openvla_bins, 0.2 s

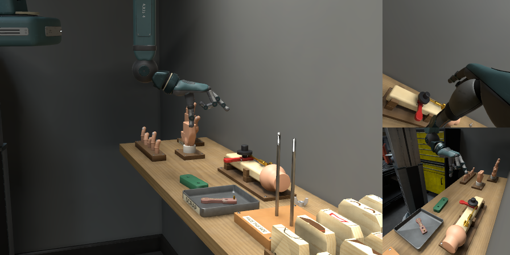R 53 -35 1566, 42 89 18, 91 -42 -6, 72, tips 15 -12 123, 15 106 124, 7 43 74. Camera 458, 0 -98 -19

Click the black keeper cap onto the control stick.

done
